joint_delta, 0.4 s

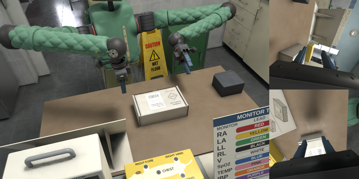R joints 127 38 -112 103 118 -85 -24, 732 -141 184, 0 1 -100, -99 13 0, 50. L joints 106 64 -98 138 25 -67 -5, 717 217 162, 96 -13 -26, 26 -4 97, 50. Torso joints 445. Base. Camera 1475 -290 832, -72 20 -67, 34 94 -8

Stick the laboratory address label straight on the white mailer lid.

R507520499501499484485500 L499501500500499501500500 B500500500
